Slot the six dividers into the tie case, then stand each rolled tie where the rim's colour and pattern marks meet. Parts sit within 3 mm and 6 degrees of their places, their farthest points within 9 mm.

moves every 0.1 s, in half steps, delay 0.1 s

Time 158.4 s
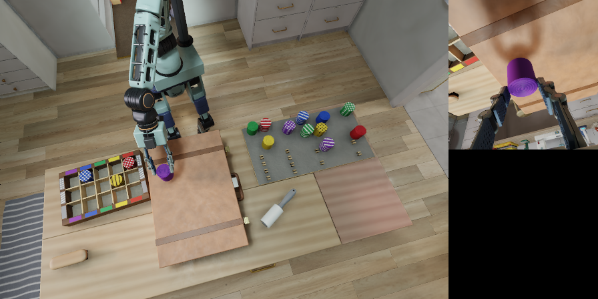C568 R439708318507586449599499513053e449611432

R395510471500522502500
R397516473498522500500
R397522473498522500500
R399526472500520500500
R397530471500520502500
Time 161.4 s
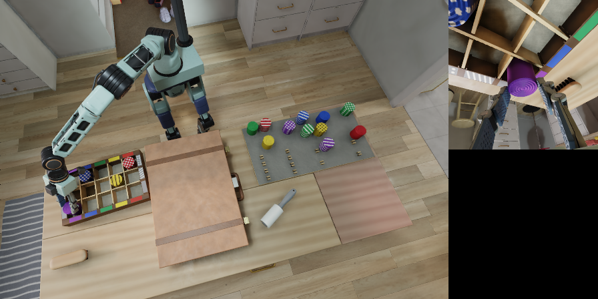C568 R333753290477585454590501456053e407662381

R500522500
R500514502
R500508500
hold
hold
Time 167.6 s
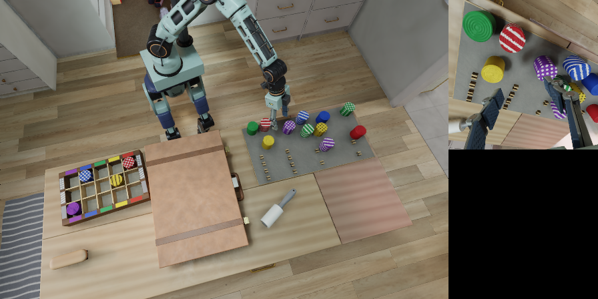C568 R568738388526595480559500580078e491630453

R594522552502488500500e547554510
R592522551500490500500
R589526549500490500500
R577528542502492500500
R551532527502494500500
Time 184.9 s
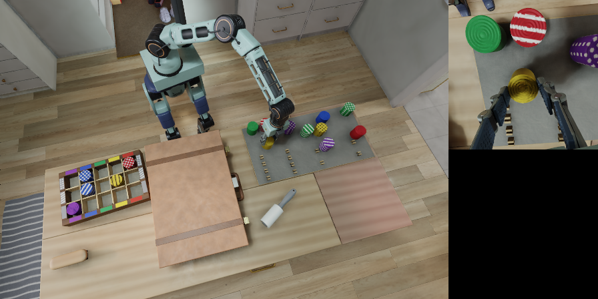C568 R555759371500600500591500541053e505654434

R500430500
R496416499500502500500
R475418491500504500500e478460509
R450428481500506500500e473456506
R430436473502508500500e465452500
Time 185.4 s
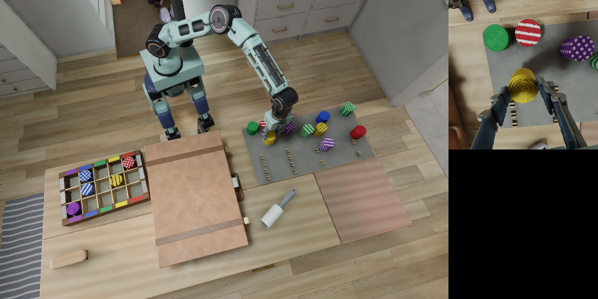C568 R553740370500600500592500540053e501645437

R416438466500508500500
R412442465500508502500
R412444465500510502500
R412448465500510502500
R410450465500510502500
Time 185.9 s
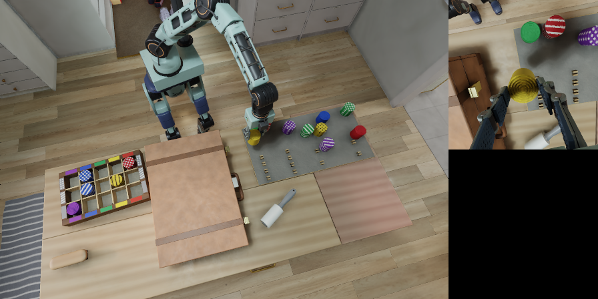C568 R531724362501600500595499532053e489632436

R407452464500512502500e465472492
R407454462500514500500e467476491
R407462462500514500500e466480487
R403472463500514502500e467484483
R401482461500516502500e471488480
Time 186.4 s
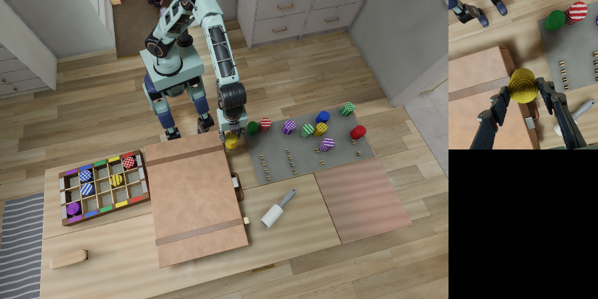C568 R505711352501600500598499521053e478624434

R398490460500518500500e474492477
R398496458500518500500
R398498460500518502500
R396498460500518502500
R396498460498518500500
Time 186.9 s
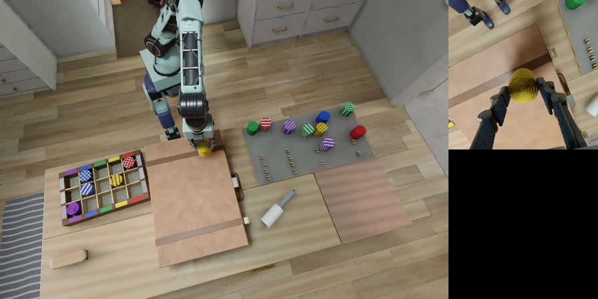C568 R476708341500600501600499505053e470622427

R398498460498518500500e479510464
R398498460500518502500e480514457
R398498458500518502500e475516454
R396498458498518500500e470516451
R396500460498516500500e468520452
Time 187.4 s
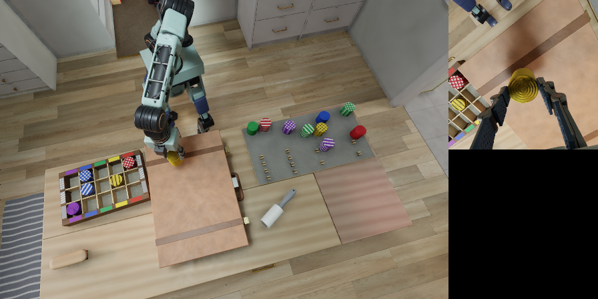C568 R448708331500600501599500487053e463624416

R396502460498516500500e463524447
R398510460500516500500e461528445
R401518461500514500500
R403530461499512502500
R405542462498512500500
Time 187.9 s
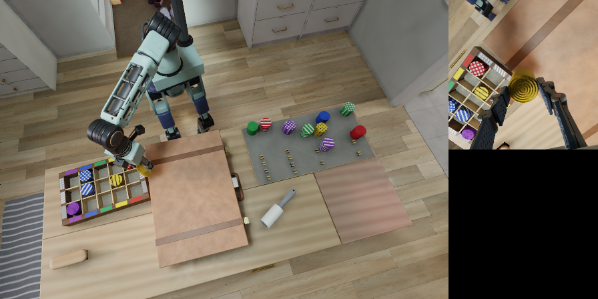C568 R419710320501600501596500473053e452632401

R411550463498512500500
R414558465498512500500
R419564468499510502500
R421570469498508500500e451560456
R427572470498508500500
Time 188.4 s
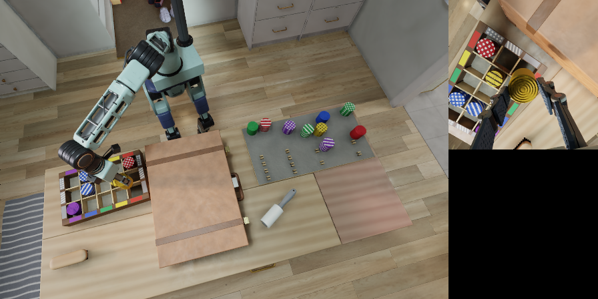C568 R394724311500600501593500462053e437645387

R436572472498508500500
R459560481498506500500
R477546491499504502500
R493524496
hold
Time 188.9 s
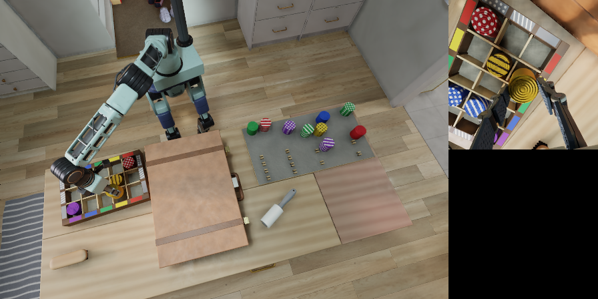C568 R380742305500600500590500457053e425659379

hold
R500498502
hold
R500500500
R500508498
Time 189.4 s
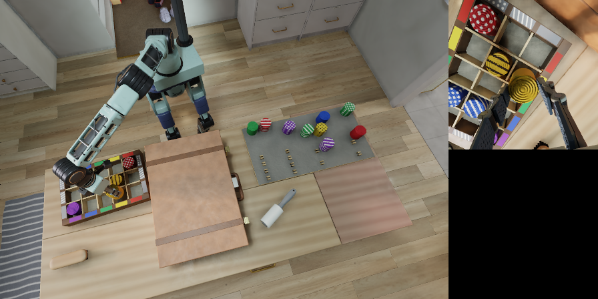C568 R380743305500600500590500456053e426659379

R500518498
R500530500
R500538500
R500544500
R500546500
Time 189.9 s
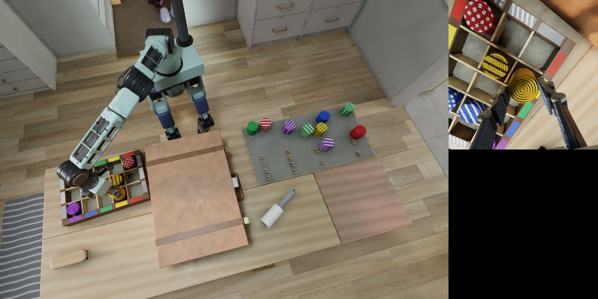C568 R380749305500600500590500457053e426662378

R500542500
R500534500
R500522500
R498514500
R498508500
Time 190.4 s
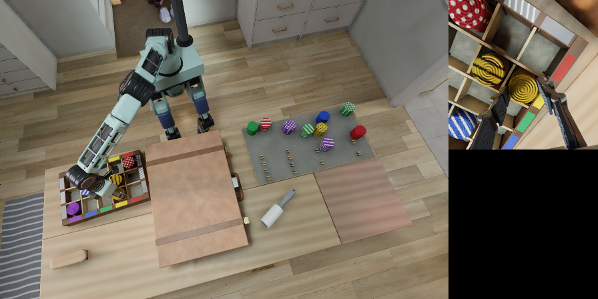C568 R380759305500600500590500457053e425666376

hold
hold
R500502498
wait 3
R500500500
hold
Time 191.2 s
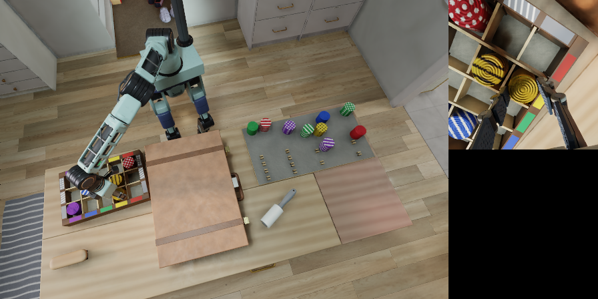C568 R380759305500600500590500456053e425666376

hold
hold
R500500500500500500513
hold
hold
hold
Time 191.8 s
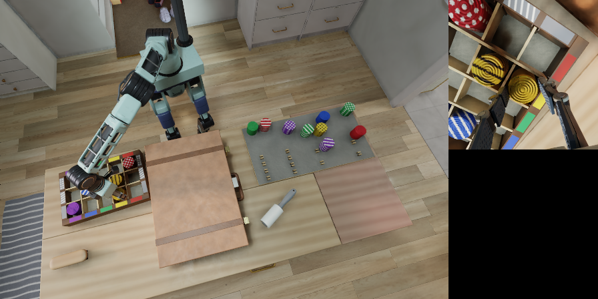C568 R380759305500600500590500457064e426666376

R500496500
R500482500
R503462503500500500511
R517438510500496500500
R535422519500492500500
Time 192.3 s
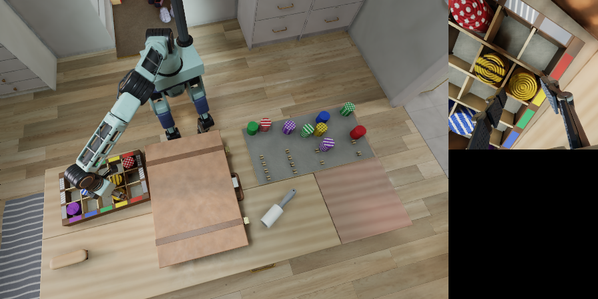C568 R380755305500600500590500457069e426664377

R553416525498490500500
R563420531498490500500
R572424535500490500500e557436544
R574430536502488500500e556444547
R578436537500488500500
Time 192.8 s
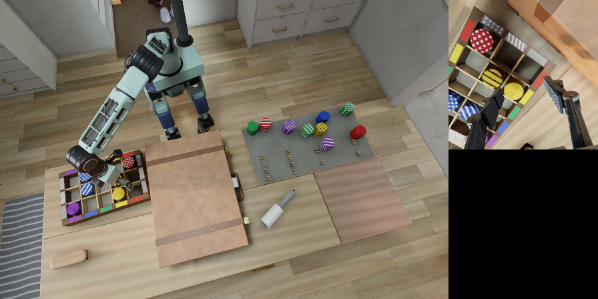C568 R394733312500600498593500465078e439645387

R583442538500488500500
R590454541500486500500
R592464542500484500500
R596476543500484500500
R596484543500484500500e541470560
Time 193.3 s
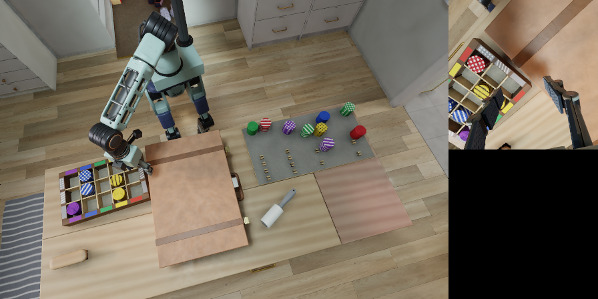C568 R418719323500600496597500477078e452629404

R598494543500482500500e538474559
R600500542498482500500e532474556
R600504542498480500500e525476556
R599506545500480500500e520482551
R601508544500478498500e518484549
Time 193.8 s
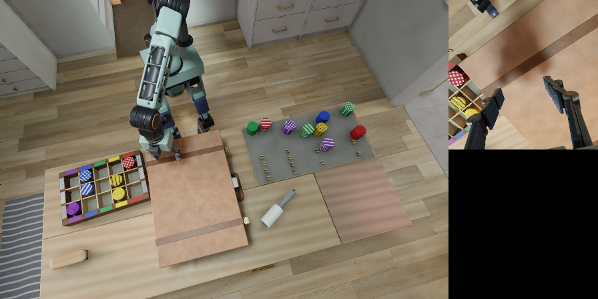C568 R446717334499600494600500494078e462621421

R598508541498478499500
R598506543498478499500
R599508545498478499500
R599508545498478499500
R598506543498478499500
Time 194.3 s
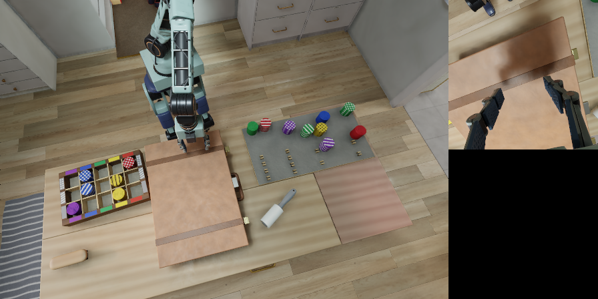C568 R473719346501600492599500515078e466617433

R598506543498478499500e521502530
R601508544498478499500
R600510542498478499500
R598512543498478499500
R599514545498480499500
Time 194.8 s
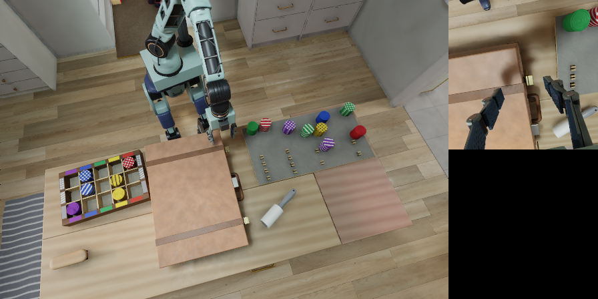C568 R501721357504599489593500536078e472617441

R599516545498480499500
R596518541499482496500e535518517
R596522541499482496500
R596526543498482499500
R596528543498484499500
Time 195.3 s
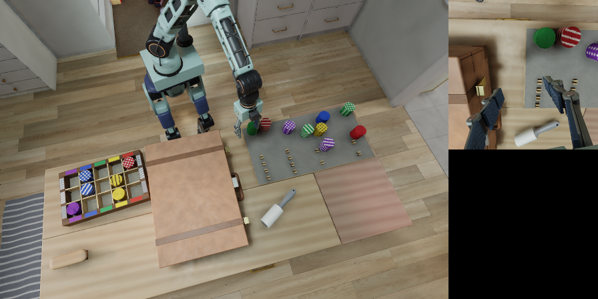C568 R528726369507599489585500552078e481622446

R594528544499486496500
R594530544499486496500
R594532542500486498500
R596536541500488498500e548546512
R594538542498490499500
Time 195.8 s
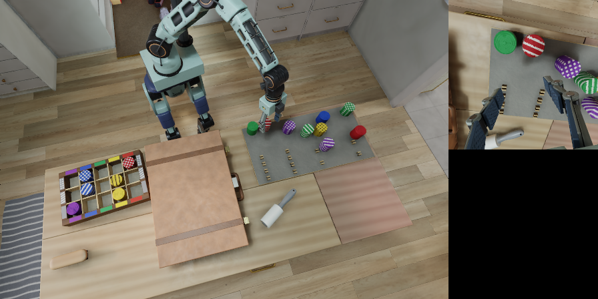C568 R555734381510599489577500564078e492631448

R590538541497488497500
R587542539499488496500
R578544533500492498500
R555544524500494498500
R529536512
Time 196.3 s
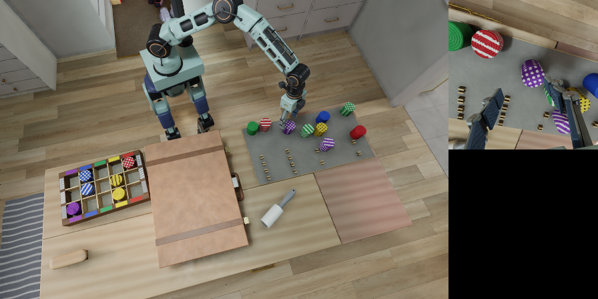C568 R579746391511599488571500571078e505647449

R509518502499498496500
R502504500
hold
hold
R500512498
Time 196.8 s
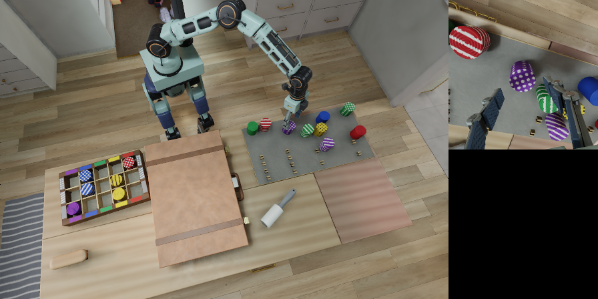C568 R583750393513598488569500572078e507650449

R502524500500500502500
R502530500
R502530500
R500524500
R500518500
